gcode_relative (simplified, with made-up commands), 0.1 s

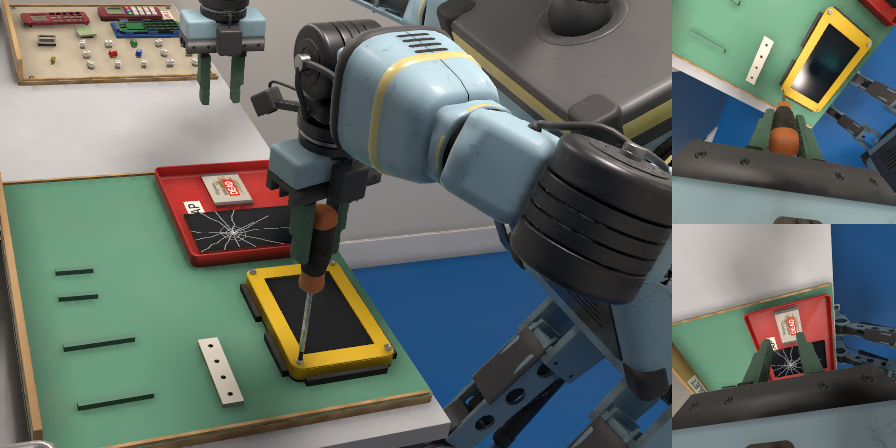R 417 -374 162, -2 -1 -100, -100 -1 2, 34. L 433 76 194, 0 -2 -100, -95 -31 1, 29. Base. Camera 758 813 708, -36 -78 -52, -93 35 13

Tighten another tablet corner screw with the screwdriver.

T2 G91 G1 X-0.1 Y0.5 Z0.1 A-0.1 B-0.1 C-11.7 S0.1
